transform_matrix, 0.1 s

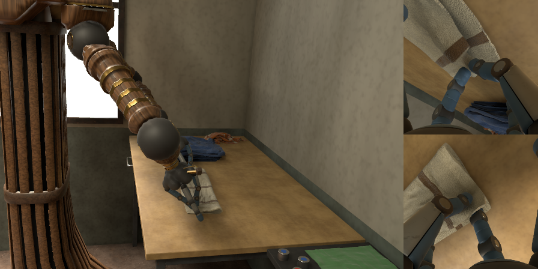R 465 -200 840, 50 0 -87, -87 0 -50, 0, tips 0 -9 181, 116 0 177, 0 8 183, -116 0 177. L 516 195 840, 50 0 -87, -87 0 -50, 1, tips 0 9 179, 116 0 177, 1 -12 180, -115 0 177. Base. Camera 133 -1509 1484, 25 93 -26, 97 -24 7
right matrix: -0.001 -0.867 0.499 0.465 -1.000 0.002 0.001 -0.200 -0.002 -0.499 -0.867 0.840; gripper: 0.000; thumb: 0.000 -0.009 0.181; index: 0.116 0.000 0.177; middle: 0.000 0.008 0.183; ring: -0.116 0.000 0.177
left matrix: 0.004 -0.868 0.497 0.516 -1.000 -0.003 0.003 0.195 -0.001 -0.497 -0.868 0.840; gripper: 0.001; thumb: 0.000 0.009 0.179; index: 0.116 0.000 0.177; middle: 0.001 -0.012 0.180; ring: -0.115 0.000 0.177
base: 0.000 0.000 0.000

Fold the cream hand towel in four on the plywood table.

right matrix: -0.001 -0.866 0.499 0.463 -1.000 0.002 0.001 -0.201 -0.002 -0.499 -0.866 0.840; thumb: 0.000 0.001 0.174; index: 0.123 0.000 0.174; middle: 0.000 -0.009 0.174; ring: -0.122 0.000 0.174
left matrix: 0.004 -0.868 0.497 0.514 -1.000 -0.003 0.003 0.195 -0.001 -0.497 -0.868 0.841; gripper: 0.000; thumb: 0.000 0.002 0.174; index: 0.123 0.000 0.174; middle: 0.000 0.001 0.171; ring: -0.122 0.000 0.173
